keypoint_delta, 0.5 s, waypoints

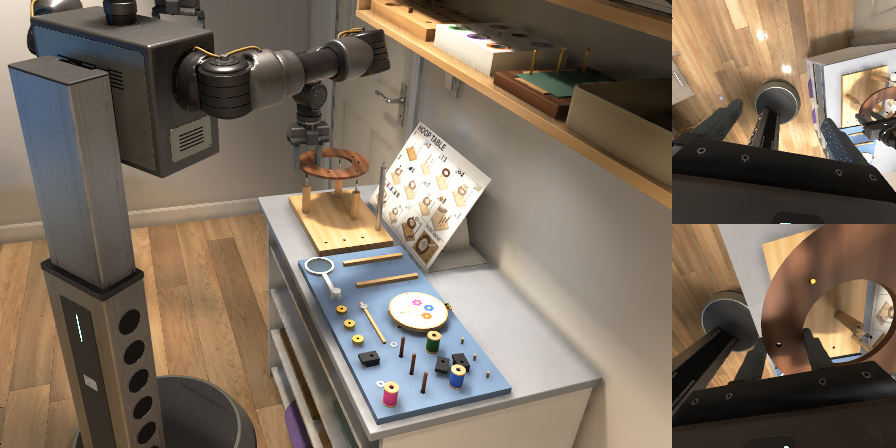R -48 732 1597, -1 100 -1, 95 1 32, 49. L -411 431 1725, 0 100 0, 99 0 -13, 110. Base. Camera 930, 2 50 87, 100 -5 0

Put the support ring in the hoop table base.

R503525530511501505492500498 L499500500501500500501500500 B500500500
